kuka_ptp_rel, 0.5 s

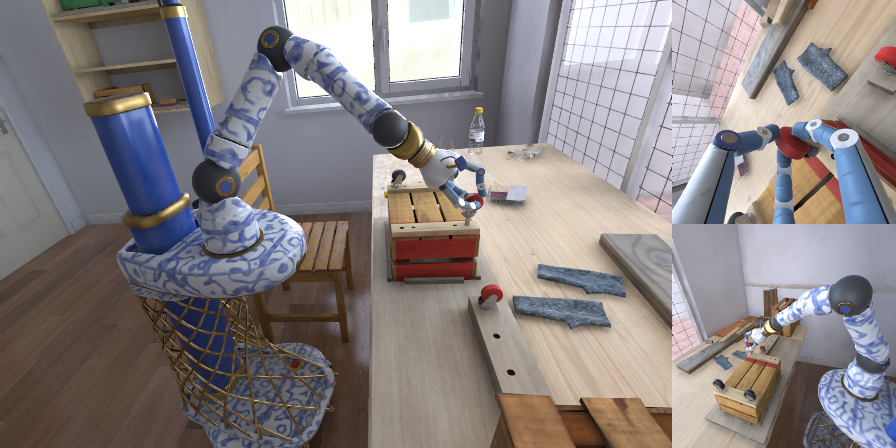R joints -59 36 -60 113 -75 -28 -89, 645 132 982, 72 18 -67, -65 -16 -75, 19, tips 0 -14 145, 17 10 145, -17 10 145. Torso joints 493. Base. Camera 620 -635 1333, -34 81 -48, 94 33 -10

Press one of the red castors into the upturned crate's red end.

PTP_REL {A1 0.74, A2 2.65, A3 0.73, A4 0.94, A5 6.17, A6 -1.51, A7 -4.79}
GRIP(31.9)
SET_thumb({thumb_x 0.0, thumb_y 19.4, thumb_z -17.5})
SET_index({index_x -22.2, index_y -14.0, index_z -27.9})
SET_middle({middle_x 21.2, middle_y -13.3, middle_z -28.0})
